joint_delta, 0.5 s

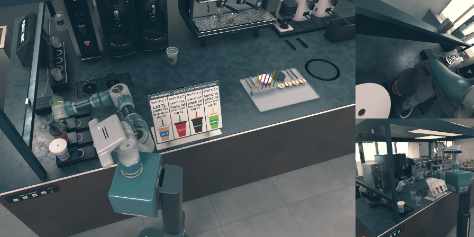R joints 79 63 -90 84 52 -59 62, 632 -400 157, 0 0 -100, 88 -47 0, 96, tips 14 -12 123, 24 103 125, 6 105 126, -10 42 57, -22 40 52. Torso joints 847. Base. Camera -186 501 1438, 9 -64 -77, -99 -13 0

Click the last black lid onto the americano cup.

R557543506548528434496500t501500500i500503499m501502499r500499508l500499506 T501 B500500500
